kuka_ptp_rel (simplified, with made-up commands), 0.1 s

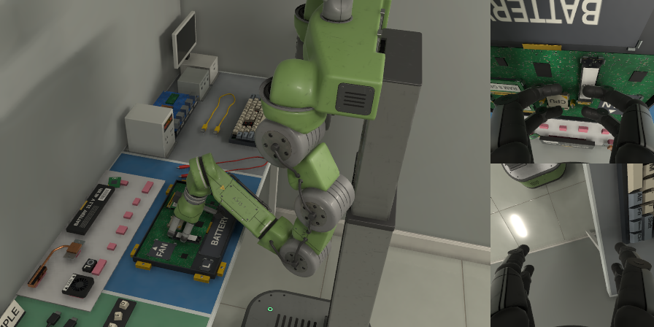R joints 82 -16 79 47 124 143 57, 138 -613 81, 0 0 -100, 96 -27 0, 126, tips 18 -74 147, 18 74 147, -18 74 147, -18 -74 147. L joints -19 -34 32 119 39 -120 -30, 373 104 25, 33 -8 -94, 1 100 -8, 26, tips 18 21 127, 18 -22 131, -18 -22 131, -18 22 131. Torso joints 679. Base. Camera -47 1121 1109, 18 -77 -62, -97 -25 2

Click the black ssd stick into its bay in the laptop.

L: PTP_REL {A1 -0.05, A2 0.21, A3 -0.69, A4 -0.38, A5 -0.68, A6 1.23, A7 -0.59}
L: GRIP(27.4)
